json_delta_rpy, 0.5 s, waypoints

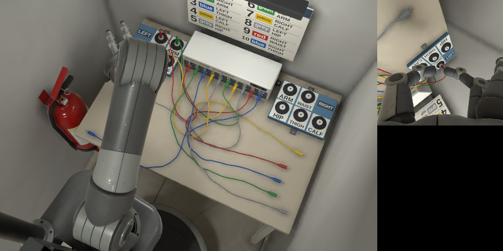R 605 336 145, 53 32 -79, 32 78 53, 15, tips 0 -20 158, 30 124 157, 0 18 160, -30 125 157. Base. Camera 61 -271 1470, 29 21 -93, 52 -85 -3

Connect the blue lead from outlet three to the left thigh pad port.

{"arm": {"position": {"x": -117.5, "y": -8.1, "z": -30.4}, "rotation": {"roll": 17.9, "pitch": 21.8, "yaw": -10.6}, "thumb": {"thumb_x": 0.0, "thumb_y": -0.2, "thumb_z": -0.6}, "index": {"index_x": 0.0, "index_y": -0.8, "index_z": 1.0}, "middle": {"middle_x": 0.0, "middle_y": 0.8, "middle_z": 0.1}, "ring": {"ring_x": 0.0, "ring_y": -0.7, "ring_z": 0.9}}, "base": {"forward": -0.1, "left": 0.0, "turn_left": 0.0}}
